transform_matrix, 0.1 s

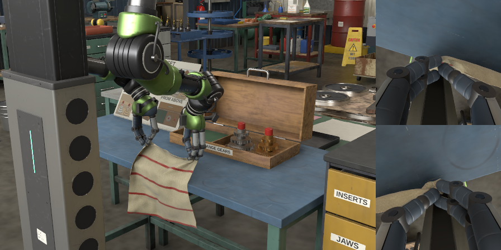R 287 -110 81, -3 1 -100, -26 -97 -1, 0, tips 0 -7 146, 12 6 148, -12 0 145. L 288 110 82, -3 -2 -100, 25 -97 1, 0, tips 0 8 146, 12 -4 148, -12 -4 147. Base. Camera -733 -1085 600, 69 67 -29, 69 -72 -1
right matrix: 0.965 -0.260 -0.030 0.287 -0.260 -0.966 0.014 -0.110 -0.032 -0.006 -0.999 0.081; gripper: 0.000; thumb: 0.000 -0.007 0.146; index: 0.012 0.006 0.148; middle: -0.012 0.000 0.145
left matrix: 0.967 0.251 -0.029 0.288 0.251 -0.968 -0.019 0.110 -0.033 0.011 -0.999 0.082; gripper: 0.000; thumb: 0.000 0.008 0.146; index: 0.012 -0.004 0.148; middle: -0.012 -0.004 0.147
base: 0.000 0.000 0.000

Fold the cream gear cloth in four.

right matrix: 0.965 -0.261 -0.007 0.346 -0.261 -0.965 0.007 -0.112 -0.008 -0.005 -1.000 0.067; thumb: 0.000 0.005 0.140; index: 0.012 -0.007 0.143; middle: -0.012 -0.004 0.143
left matrix: 0.968 0.252 -0.007 0.348 0.252 -0.968 -0.002 0.110 -0.007 0.000 -1.000 0.067; thumb: 0.000 -0.006 0.140; index: 0.012 0.007 0.142; middle: -0.012 0.006 0.142
